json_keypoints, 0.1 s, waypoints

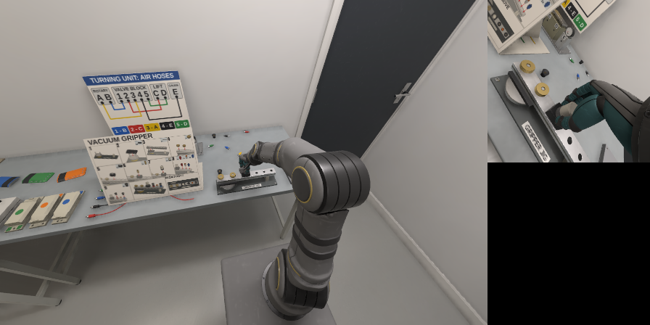R 500 32 954, -1 -1 -100, 97 26 -1, 19, tips 13 23 104, 19 54 106, 3 56 106. Base. Camera 19 143 1518, 68 -15 -72, -21 -98 0
{"arm": {"points": [501.8, 33.1, 1074.3, 481.3, 27.2, 954.6, 519.3, 37.5, 954.1], "thumb": [13.4, 22.6, 104.5], "index": [19.0, 53.6, 105.8], "middle": [3.5, 55.6, 105.6]}, "base": [0.0, 0.0, 0.000]}

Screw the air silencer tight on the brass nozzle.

{"arm": {"points": [501.7, 31.8, 1073.9, 488.3, 34.8, 954.0, 512.9, 27.7, 953.8], "thumb": [14.6, 31.5, 102.5], "index": [17.7, 43.6, 102.7], "middle": [3.7, 50.2, 104.0]}, "base": [-0.7, 0.6, 0.000]}
